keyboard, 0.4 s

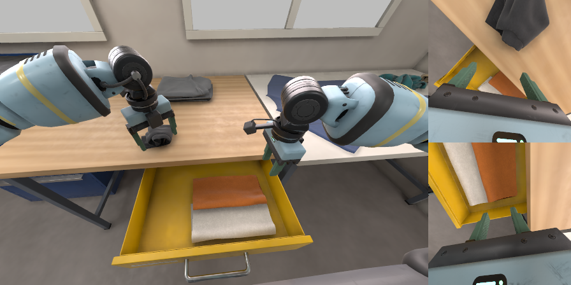R 166 347 249, -1 100 0, -11 -1 99, 46. L -174 312 324, -1 100 4, 76 -2 65, 96. Base. Head -6 46. Camera 1207, 0 72 70, 100 0 0

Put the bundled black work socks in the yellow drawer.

L> a23 f1 w38 e16 j1 z9
